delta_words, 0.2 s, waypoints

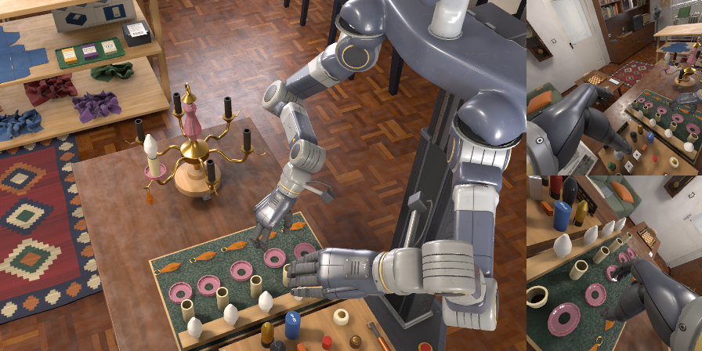R 31 1133 883, 0 100 1, -76 0 -65, 65, tips 15 8 125, 24 87 125, 6 89 125, -10 40 66, -21 39 59. L 112 785 537, -13 91 40, 98 16 -6, 96, tips 15 12 123, 21 -106 124, 4 -106 125, -13 -107 122, -28 -104 102. Base. Camera 1217, 0 72 70, 100 0 0

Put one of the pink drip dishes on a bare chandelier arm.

R right 2 down 33 near 8 tipaway 0 open 5t500496500i500502500m500500500r500500501l500500500 L right 0 B500500500
